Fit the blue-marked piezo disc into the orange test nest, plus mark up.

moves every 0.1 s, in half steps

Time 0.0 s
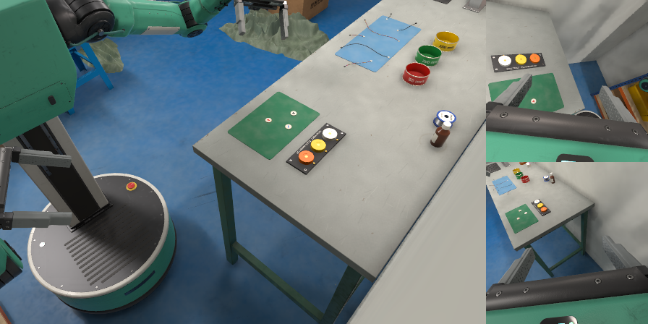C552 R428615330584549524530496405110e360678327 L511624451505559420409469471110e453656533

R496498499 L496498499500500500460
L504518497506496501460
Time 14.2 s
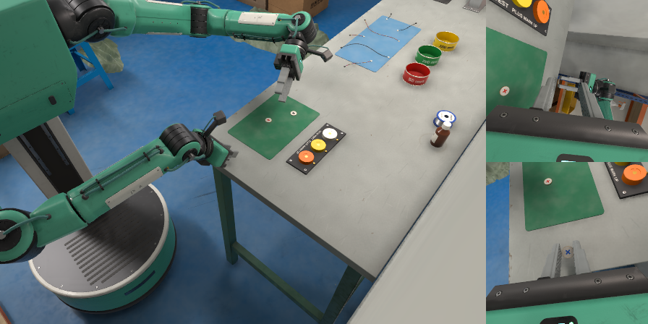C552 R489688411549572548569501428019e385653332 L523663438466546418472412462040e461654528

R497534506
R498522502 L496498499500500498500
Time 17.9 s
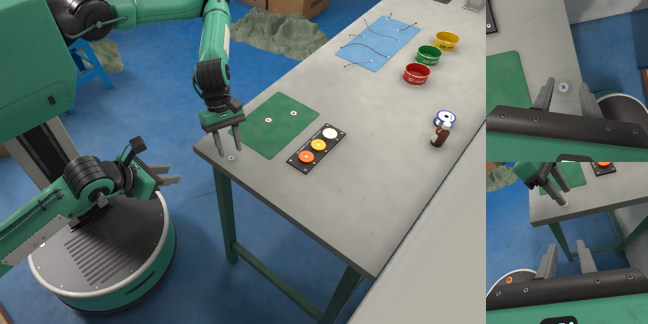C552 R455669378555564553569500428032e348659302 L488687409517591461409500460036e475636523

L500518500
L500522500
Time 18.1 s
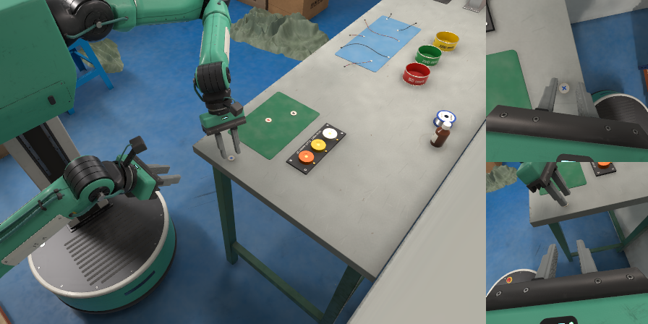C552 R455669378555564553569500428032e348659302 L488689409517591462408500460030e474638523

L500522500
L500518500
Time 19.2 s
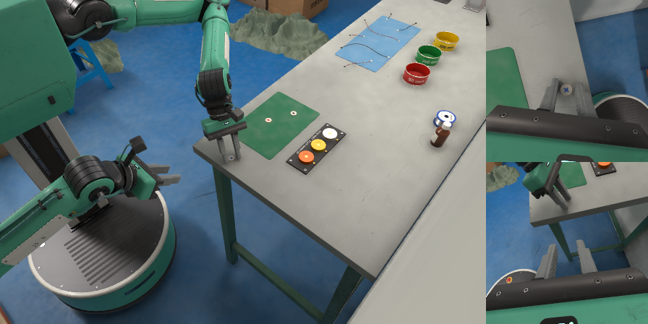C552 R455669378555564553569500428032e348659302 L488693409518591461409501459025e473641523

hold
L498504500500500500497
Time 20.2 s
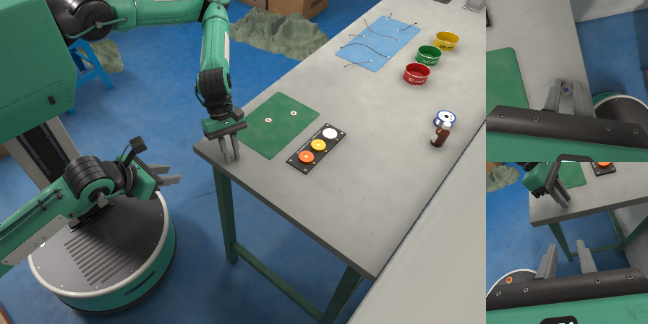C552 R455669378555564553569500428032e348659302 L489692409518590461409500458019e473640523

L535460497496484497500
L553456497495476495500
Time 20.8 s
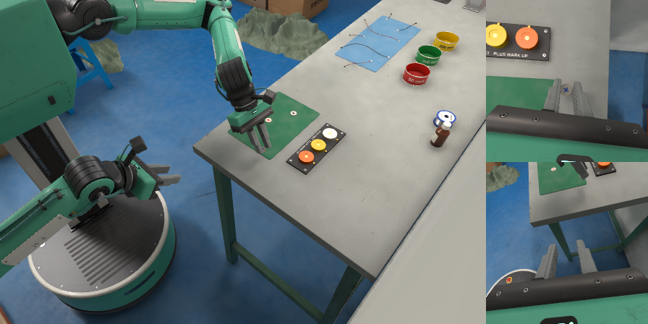C552 R455669378555564553569500428032e348659302 L513682407536586464427502432019e475643519

L593488496493466493500
L594494494493466491500
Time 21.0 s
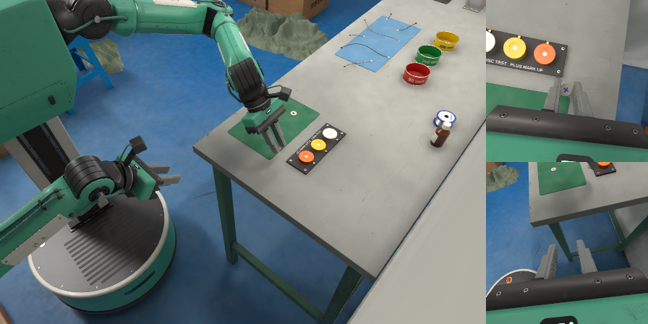C552 R455669378555564553569500428032e348659302 L524681407542584466436501423019e476647515

L588498493493468491500
L575504496493472491500
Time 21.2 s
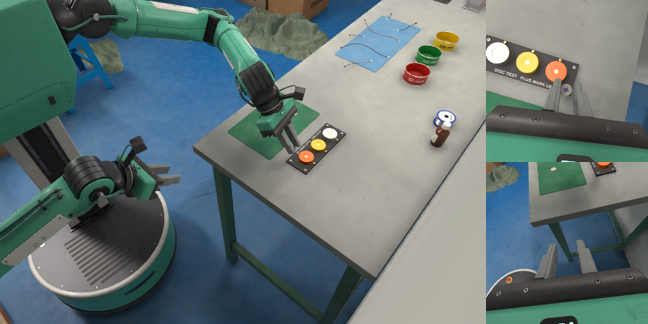C552 R455669378555564553569500428032e348659302 L533681406548582469445501416019e477652511

L555510497495478493500
L534514499497484496500
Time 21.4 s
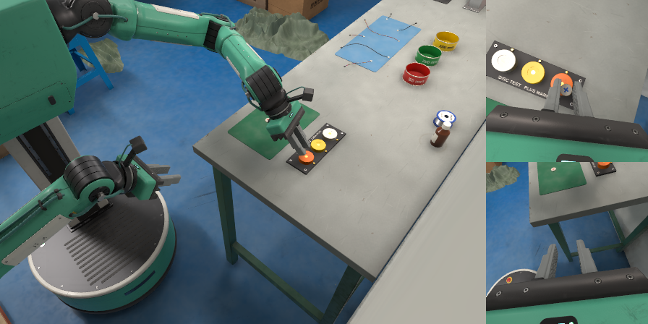C552 R455669378555564553569500428032e348659302 L539683406552581472452500412019e477655507

L514508500
hold
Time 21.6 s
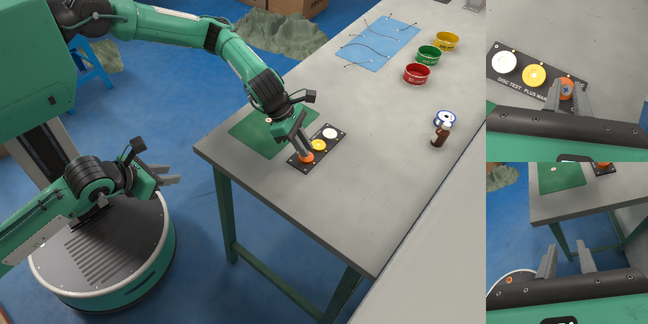C552 R455669378555564553569500428032e348659302 L540684406553580472454500411019e477656506

hold
hold
L498498500
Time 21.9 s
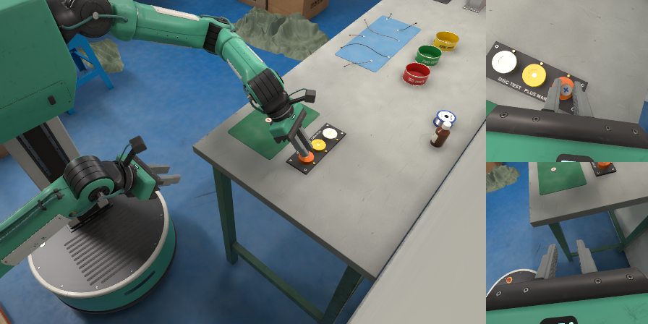C552 R455669378555564553569500428032e348659302 L540684406553580472454500411019e477656506

L500500500
L504504501
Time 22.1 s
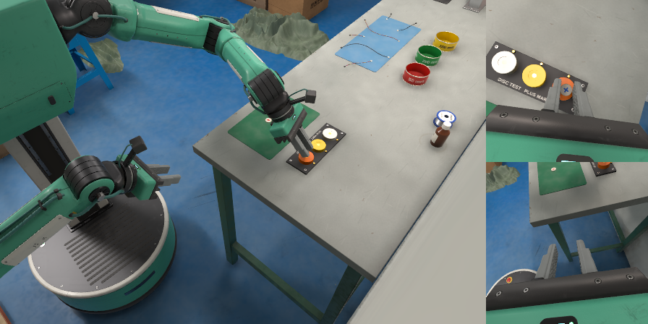C552 R455669378555564553569500428032e348659302 L541684406553580472453500411019e477657506

L506508501
L504510501
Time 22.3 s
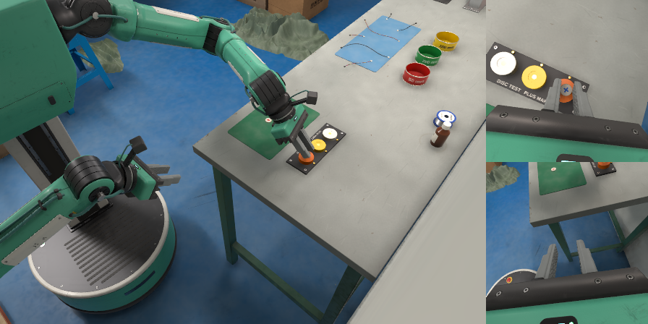C552 R455669378555564553569500428032e348659302 L541686406553580472453500411019e477657506

L502510502
L500506502
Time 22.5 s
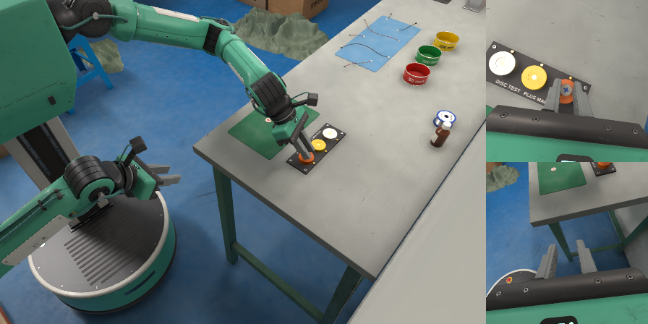C552 R455669378555564553569500428032e348659302 L542687406553580472454500411019e477657506

L498502502
L498500500
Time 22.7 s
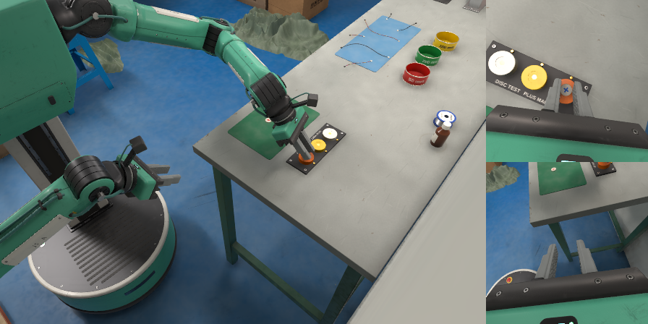C552 R455669378555564553569500428032e348659302 L542687406553580472453500411019e476658506

L498498500
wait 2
L496498501
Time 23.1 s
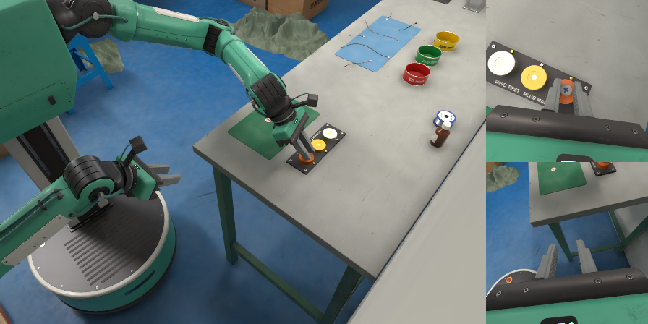C552 R455669378555564553569500428032e348659302 L542687406553580472453500411019e476658506

L496500501
L496502501
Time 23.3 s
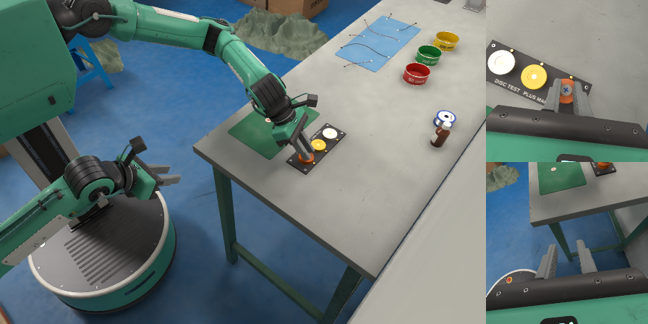C552 R455669378555564553569500428032e348659302 L542688406553580472453500411019e476658506

L496504499
L496502499
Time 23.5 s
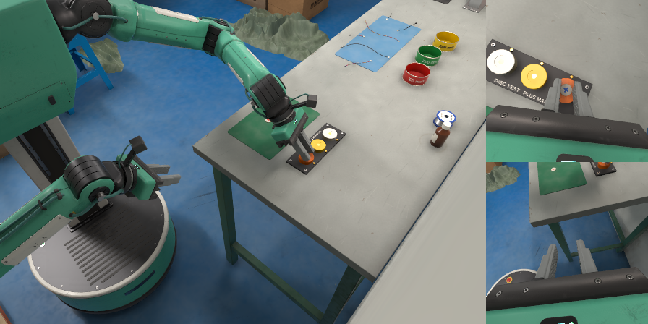C552 R455669378555564553569500428032e348659302 L542688406553580472453500411019e476658506

L496500501
L494500503
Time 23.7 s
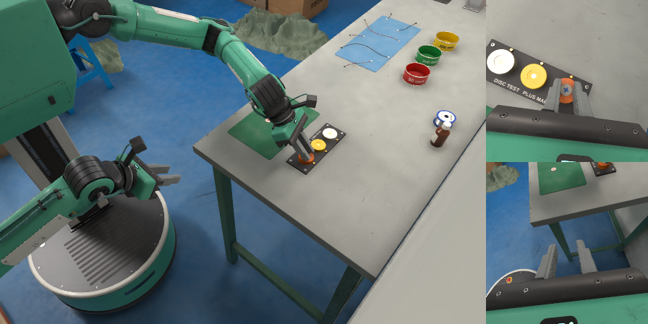C552 R455669378555564553569500428032e348659302 L542688406553580472453500411019e476658506

hold
L494500501
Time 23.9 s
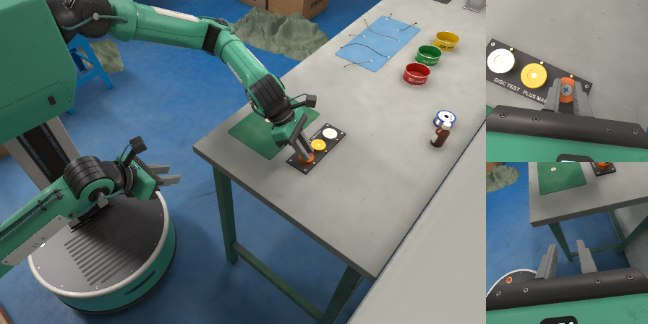C552 R455669378555564553569500428032e348659302 L541688406553580472453500412019e476658507

hold
hold
L494500501500500500512
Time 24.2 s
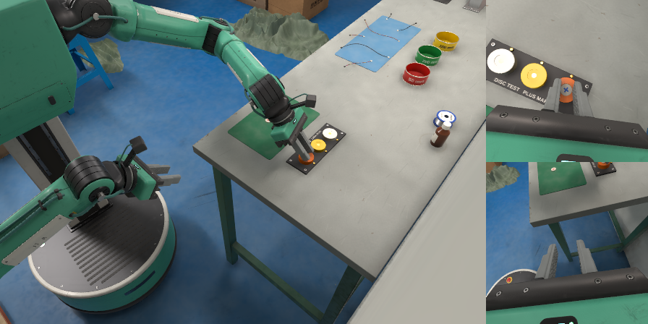C552 R455669378555564553569500428032e348659302 L541688406554580472453500411019e476658507

hold
hold
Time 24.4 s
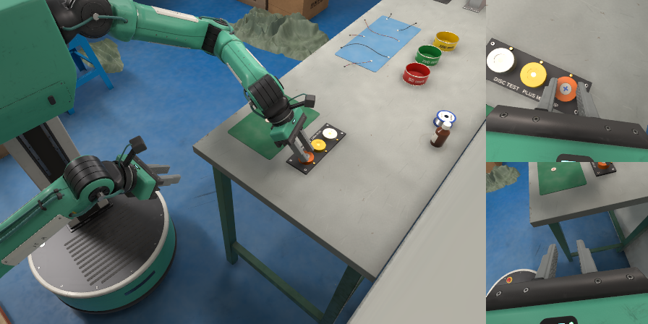C552 R455669378555564553569500428032e348659302 L541688406554579472453500412031e476658507

hold
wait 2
L496486503500498500529
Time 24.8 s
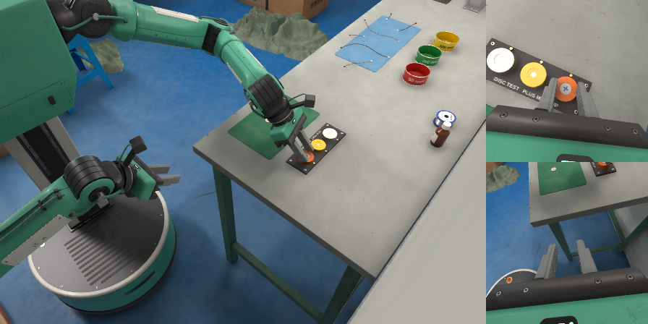C552 R455669378555564553569500428032e348659302 L541688406554579472453500412031e476658507

L491470507
L481456510498500498500
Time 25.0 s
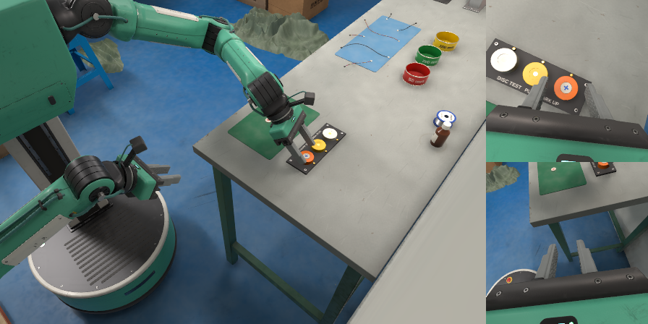C552 R455669378555564553569500428032e348659302 L540686407554580472454500411060e476656508

L466450516499502496500
L448450527499500494500
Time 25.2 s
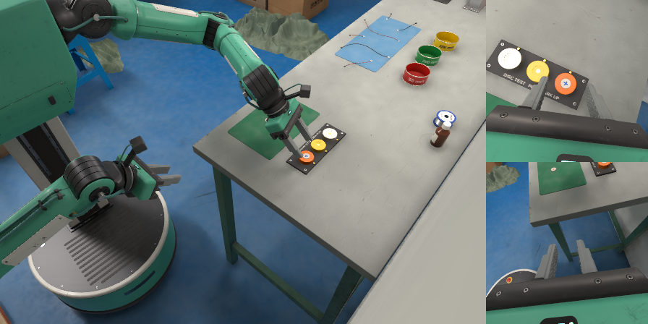C552 R455669378555564553569500428032e348659302 L537681409555579471454500411060e476653511

L435454534497500494500
L433464534497500496500
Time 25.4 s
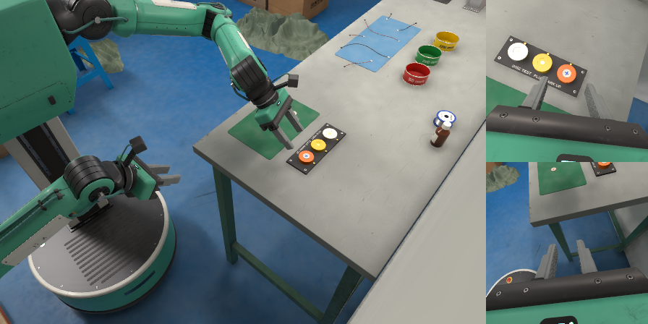C552 R455669378555564553569500428032e348659302 L530676412557577471454501411060e474648517

L437474532497500496500
L446482527
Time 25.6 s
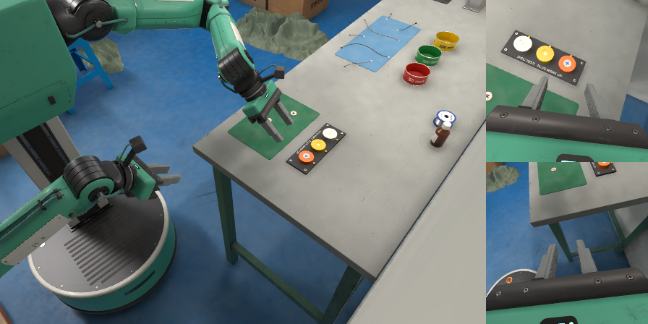C552 R455669378555564553569500428032e348659302 L523673415558575469453500411060e472643523

L459486523498500498500
L478490513
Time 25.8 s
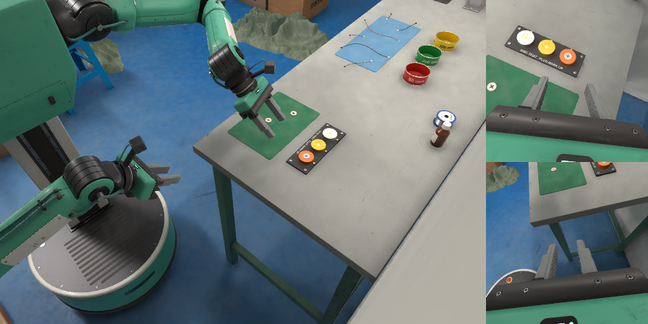C552 R455669378555564553569500428032e348659302 L519671418559575469453500412060e470642526

L491496505
hold
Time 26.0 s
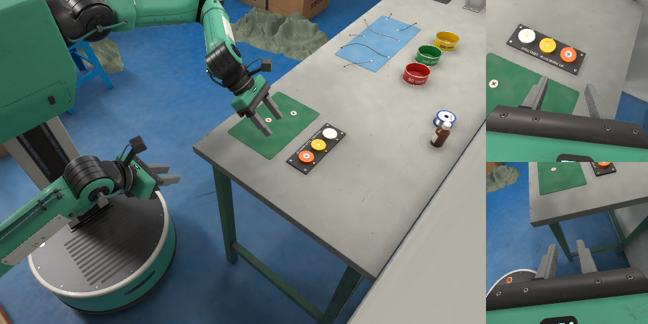C552 R455669378555564553569500428032e348659302 L518671418559574469453500412060e469642526

hold
hold
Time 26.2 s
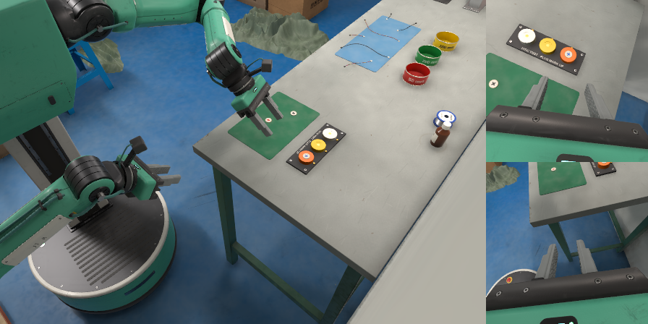C552 R455669378555564553569500428032e348659302 L518671418559575469453500412060e470642526

hold
hold
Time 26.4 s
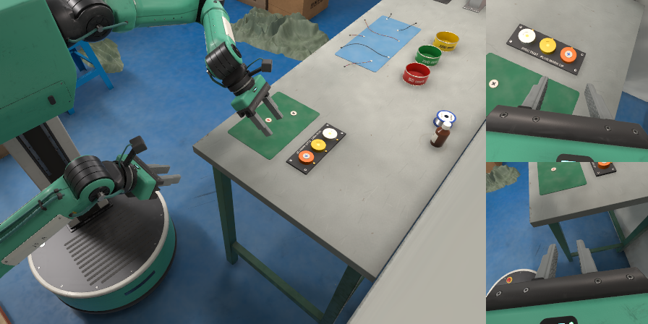C552 R455669378555564553569500428032e348659302 L518671418559575469453500412060e470642526

hold
hold
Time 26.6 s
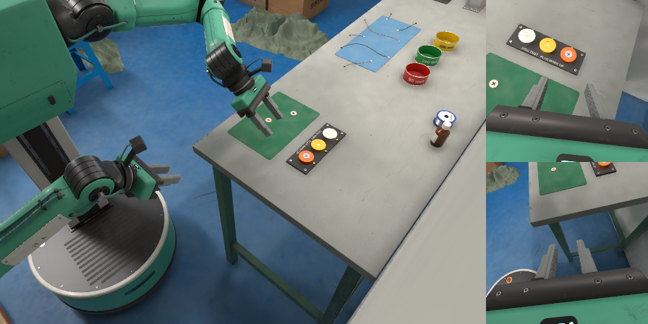C552 R455669378555564553569500428032e348659302 L518671418559575469453500412060e470642526

hold
hold
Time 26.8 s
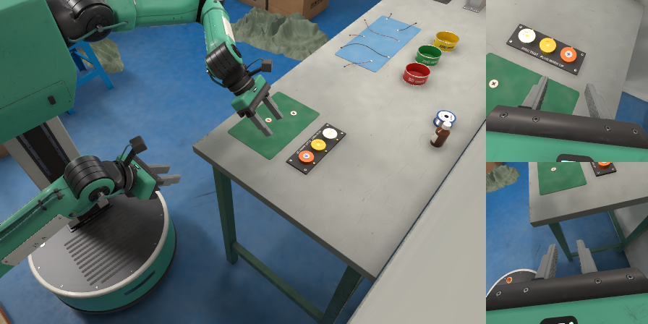C552 R455669378555564553569500428032e348659302 L518671418559575469453500412060e470642526

done
